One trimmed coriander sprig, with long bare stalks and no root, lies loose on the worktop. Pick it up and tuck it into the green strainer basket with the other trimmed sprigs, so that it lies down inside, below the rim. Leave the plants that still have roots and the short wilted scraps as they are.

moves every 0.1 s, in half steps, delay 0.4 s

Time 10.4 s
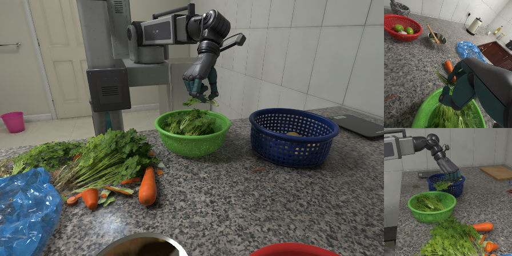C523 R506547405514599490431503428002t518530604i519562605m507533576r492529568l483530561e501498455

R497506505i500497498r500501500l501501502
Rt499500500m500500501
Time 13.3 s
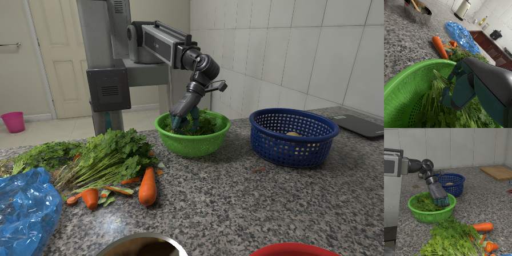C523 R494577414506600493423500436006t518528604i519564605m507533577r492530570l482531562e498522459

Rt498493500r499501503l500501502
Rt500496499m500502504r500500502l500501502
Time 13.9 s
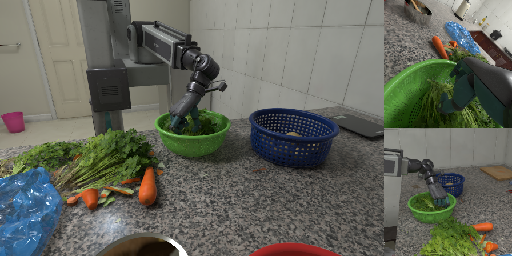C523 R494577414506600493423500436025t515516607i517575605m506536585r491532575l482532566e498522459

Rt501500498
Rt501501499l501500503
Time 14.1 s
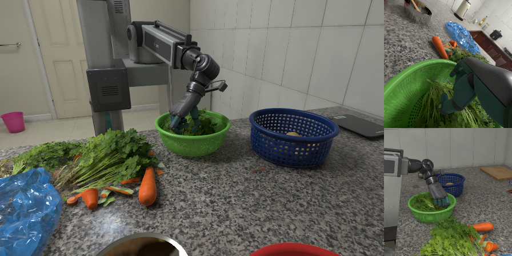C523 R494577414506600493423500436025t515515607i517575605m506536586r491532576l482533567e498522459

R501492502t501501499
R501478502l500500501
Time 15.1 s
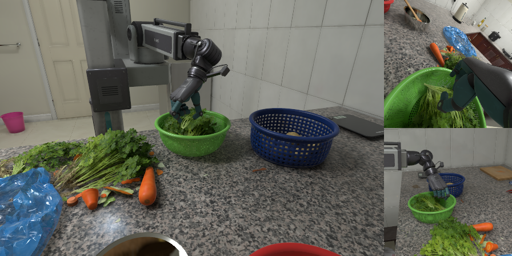C523 R496561414506600493423500436027t516516608i516580607m506536587r491532578l482532570e499509460

R561424523
R561438523
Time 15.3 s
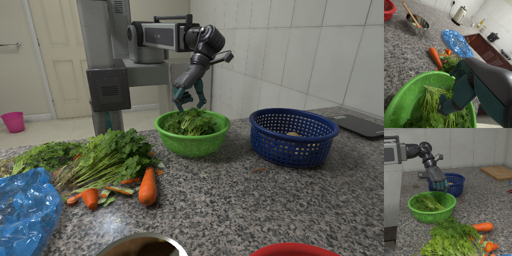C523 R501548416506600493423500437035t515510613i515584613m506536587r491532578l482532570e502501461

R554452521
R544466517
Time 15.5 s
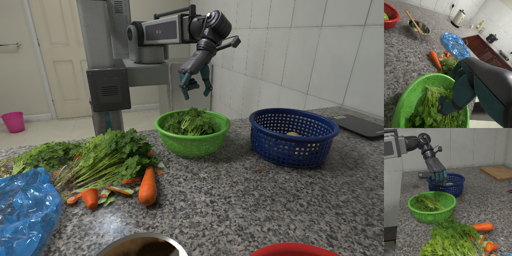C523 R505541418506600493423500437035t515510613i515585613m506536587r491532578l482532570e507494462

R529480511
R515492506
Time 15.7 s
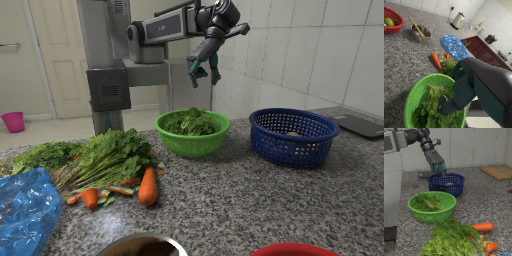C523 R512534420505600493423499437035t515510613i515585614m506536587r491532578l482532570e512488464

hold
hold
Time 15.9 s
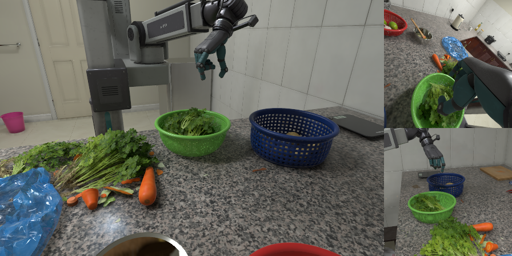C523 R517530422505600492423499437035t515510613i515585614m506536587r491532578l482532570e516485465

hold
hold
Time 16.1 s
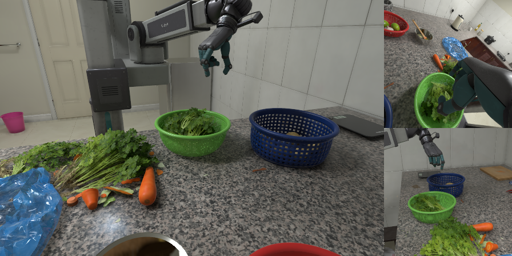C523 R518529422505600493423499437035t515510613i515585614m506536587r491532578l482532570e518484465

hold
hold
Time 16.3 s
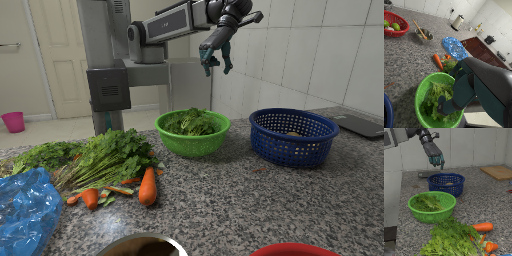C523 R518530422505600493423500437035t515510613i515585614m506536587r491532578l482532570e518484465

hold
hold
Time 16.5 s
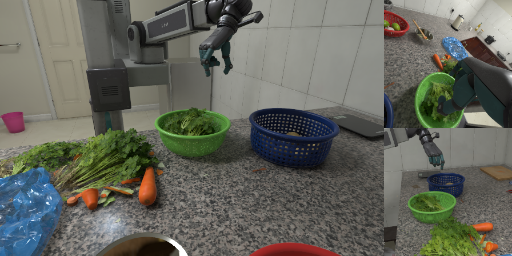C523 R518530422506600493423500437035t515510613i515585614m506536587r491532578l482532570e518484465

hold
hold
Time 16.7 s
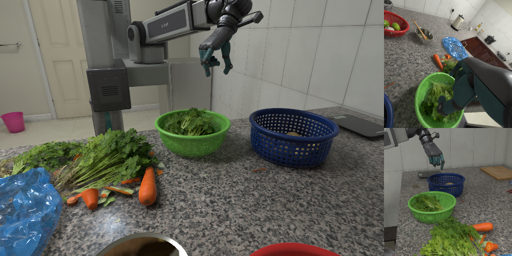C523 R518530422506600493423500437035t515510613i515585614m506536587r491532578l482532570e518484465

hold
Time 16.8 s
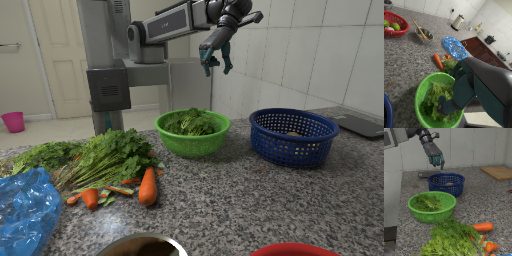C523 R518530422506600493423500437035t515510613i515585614m506536587r491532578l482532570e518484465

hold
hold
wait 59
done
